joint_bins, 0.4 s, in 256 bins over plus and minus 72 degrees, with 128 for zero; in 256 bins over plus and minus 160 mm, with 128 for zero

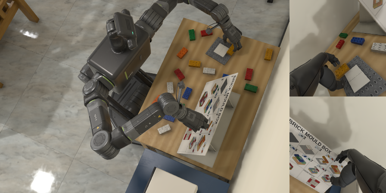R joints 125 35 -92 102 86 -77 55, 510 -81 312, 0 0 -100, 97 26 0, 54, tips 15 12 124, 23 81 125, 6 81 125, -10 40 66, -22 39 59. L joints -18 61 33 120 67 -71 4, 384 441 58, 0 0 -100, -99 15 0, 54, tips 15 -12 124, 24 -81 125, 6 -82 125, -10 -40 65, -22 -40 58. Torso joints 220. Base. Camera 752 -407 1801, -31 19 -93, 79 59 -15

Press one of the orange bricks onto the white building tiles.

128 128 128 128 128 128 128 144 128 128 128 128 128 128 128 128 128 128 128 128 128 128 128 128 128 128 128 129 128 126 146 128 128 128 128 128 128 128 128 128 128 128 129 129 129 129 128 128 128 128
